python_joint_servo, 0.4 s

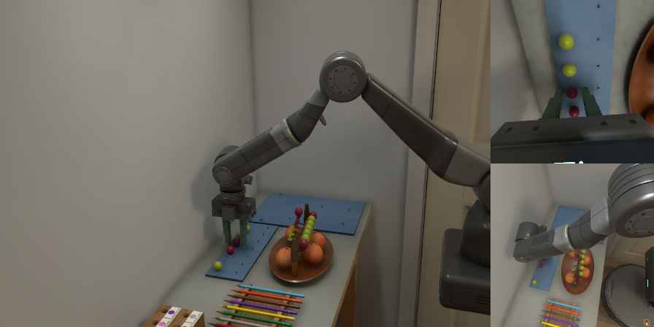R joints -11 61 60 0 59 101, 697 58 31, 0 0 -100, -100 -1 0, 34. Torso joints 457. Camera 183 1209 703, 36 -87 -34, -93 -37 -5
arm.servo_j([-0.194, 1.073, 1.047, -0.002, 1.022, 1.757])
arm.gripper.move(0.034)
torso.move(0.457)

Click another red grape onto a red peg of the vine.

arm.servo_j([-0.192, 1.080, 1.051, 0.002, 1.007, 1.753])
